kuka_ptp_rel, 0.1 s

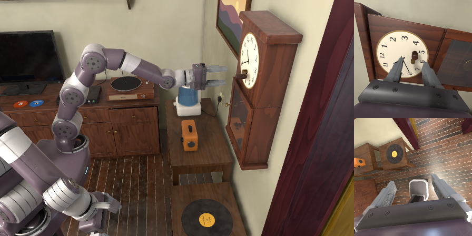R joints 22 -7 6 135 37 37 125, 353 -220 1291, 35 25 -90, 12 -97 -22, 94. L joints 11 23 3 93 -2 -28 91, 688 303 1516, 99 17 0, 0 2 -100, 50. Torso joints 916. Camera 571 -665 1997, -6 81 -58, 100 6 -1

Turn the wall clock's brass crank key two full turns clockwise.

R: PTP_REL {A1 0.03, A2 -0.06, A3 0.00, A4 0.05, A5 0.01, A6 0.02, A7 -0.03}
L: PTP_REL {A1 -0.08, A2 2.81, A3 -0.73, A4 -3.64, A5 0.09, A6 1.55, A7 -0.06}
